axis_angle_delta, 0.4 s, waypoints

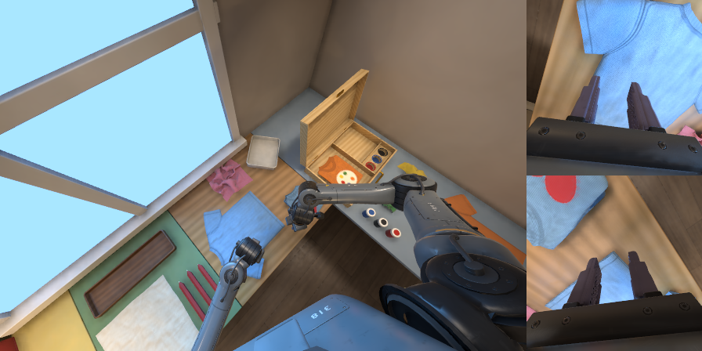R 269 -204 115, 0 0 -100, -98 18 0, 39. L 234 17 129, 0 0 -100, 78 62 0, 39. Base. Head -25 67. Camera 213 -25 951, 36 -17 -92, -42 -91 0

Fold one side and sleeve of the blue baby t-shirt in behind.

right position: 0.9 2.0 -2.1; rotation: -0.02 -0.03 1.00 12.6; gripper: 3.4
left position: -3.6 0.8 -2.7; rotation: 0.02 -0.01 -1.00 8.0; gripper: 3.4
base: 0.0 0.0 0.0
